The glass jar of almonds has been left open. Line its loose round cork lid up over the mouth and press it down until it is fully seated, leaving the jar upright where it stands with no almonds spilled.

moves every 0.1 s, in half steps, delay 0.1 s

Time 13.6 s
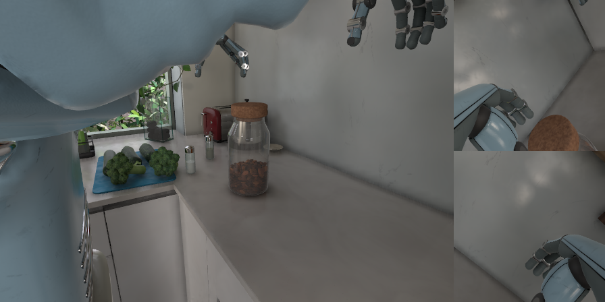C518 R562488356500600500589500546108t516523626i525655627m507655627r489656622l472656603e542471269 L497500441499600495400499496108t516477626i525345627m506344627r488344623l472344603e396486424

hold
L500500500
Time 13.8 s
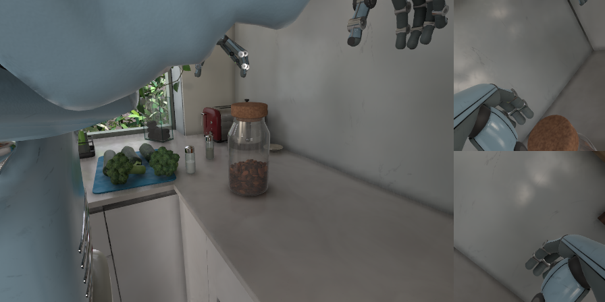C518 R563488356500600500589500546108t516523626i525655627m507655627r489656622l472656603e542471269 L497500441499600495400499496108t516477626i525345627m506344627r488344623l472344603e396487424

hold
hold
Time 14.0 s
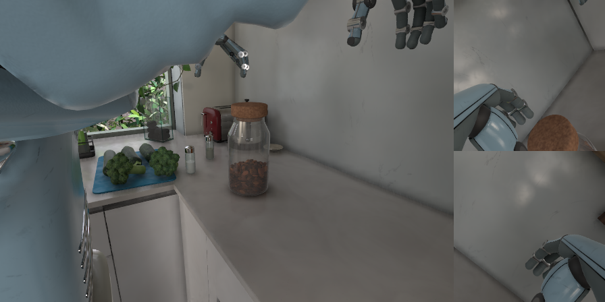C518 R562488356500600500589500546108t516523626i525655627m507655627r489656622l472656603e542471269 L497500441499600495400498496108t516477626i525345627m506344627r488344623l472344603e396486424

hold
hold
